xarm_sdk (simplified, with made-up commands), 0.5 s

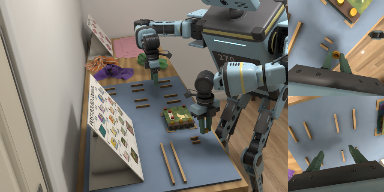R 391 -297 105, 0 0 -100, 57 82 0, 80. L 543 142 61, 0 1 -100, -98 20 0, 23. Base. Camera 1410 803 763, -58 -68 -44, -73 68 -9
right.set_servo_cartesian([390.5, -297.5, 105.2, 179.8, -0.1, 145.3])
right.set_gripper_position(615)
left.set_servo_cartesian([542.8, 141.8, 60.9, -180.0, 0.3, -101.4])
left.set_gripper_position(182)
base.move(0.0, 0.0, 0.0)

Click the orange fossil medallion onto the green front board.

right.set_servo_cartesian([390.7, -297.6, 105.1, 179.9, -0.1, 145.3])
left.set_servo_cartesian([506.4, 41.3, 71.2, -180.0, 0.3, -101.5])
left.set_gripper_position(104)
base.move(0.1, 0.2, 0.0)
